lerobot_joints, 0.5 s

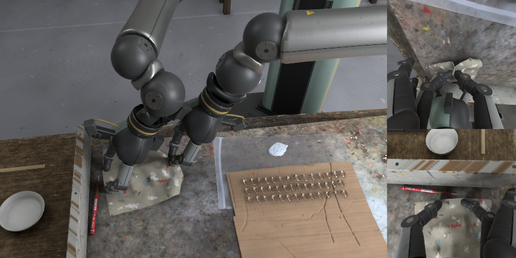R joints 72 -7 -47 35 -68 -76 -132, 755 -46 52, 43 -32 -85, -61 -79 -2, 37, tips 0 -28 145, 23 101 131, 0 26 146, -23 101 131. L joints 95 30 -100 93 -54 -6 18, 651 40 85, 36 -35 -87, 69 72 -1, 0, tips 0 14 146, 23 -78 145, 0 -3 148, -23 -78 145. Torso joints 572. Camera 1010 365 716, -52 -40 -75, -61 79 0
{"right_j1.pos": 71.6, "right_j2.pos": -7.4, "right_j3.pos": -47.5, "right_j4.pos": 35.0, "right_j5.pos": -67.9, "right_j6.pos": -76.3, "right_j7.pos": -132.0, "right_grip.pos": 29, "right_thumb_x.pos": 0.0, "right_thumb_y.pos": -28.3, "right_thumb_z.pos": 144.9, "right_index_x.pos": 23.0, "right_index_y.pos": 101.2, "right_index_z.pos": 130.5, "right_middle_x.pos": 0.0, "right_middle_y.pos": 26.3, "right_middle_z.pos": 146.2, "right_ring_x.pos": -23.0, "right_ring_y.pos": 101.2, "right_ring_z.pos": 130.5, "left_j1.pos": 94.8, "left_j2.pos": 29.9, "left_j3.pos": -99.9, "left_j4.pos": 92.7, "left_j5.pos": -53.9, "left_j6.pos": -5.8, "left_j7.pos": 18.5, "left_grip.pos": 0, "left_thumb_x.pos": 0.0, "left_thumb_y.pos": 14.2, "left_thumb_z.pos": 146.3, "left_index_x.pos": 23.0, "left_index_y.pos": -77.8, "left_index_z.pos": 145.1, "left_middle_x.pos": 0.0, "left_middle_y.pos": -3.0, "left_middle_z.pos": 147.7, "left_ring_x.pos": -23.0, "left_ring_y.pos": -77.6, "left_ring_z.pos": 145.4, "t1.pos": 571.6}

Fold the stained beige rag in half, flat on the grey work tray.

{"right_j1.pos": 71.1, "right_j2.pos": -7.3, "right_j3.pos": -48.9, "right_j4.pos": 34.4, "right_j5.pos": -65.7, "right_j6.pos": -74.7, "right_j7.pos": -133.3, "right_grip.pos": 17, "right_thumb_x.pos": 0.0, "right_thumb_y.pos": -22.7, "right_thumb_z.pos": 144.8, "right_index_x.pos": 23.0, "right_index_y.pos": 102.3, "right_index_z.pos": 129.7, "right_middle_x.pos": 0.0, "right_middle_y.pos": 22.6, "right_middle_z.pos": 146.1, "right_ring_x.pos": -23.0, "right_ring_y.pos": 102.3, "right_ring_z.pos": 129.7, "left_j1.pos": 94.8, "left_j2.pos": 29.7, "left_j3.pos": -99.9, "left_j4.pos": 92.2, "left_j5.pos": -53.9, "left_j6.pos": -5.5, "left_j7.pos": 18.2, "left_grip.pos": 0, "left_thumb_x.pos": 0.0, "left_thumb_y.pos": -1.1, "left_thumb_z.pos": 140.1, "left_index_x.pos": 23.0, "left_index_y.pos": -77.9, "left_index_z.pos": 145.0, "left_middle_x.pos": 0.0, "left_middle_y.pos": 16.2, "left_middle_z.pos": 137.6, "left_ring_x.pos": -23.0, "left_ring_y.pos": -77.7, "left_ring_z.pos": 145.4, "t1.pos": 570.9}
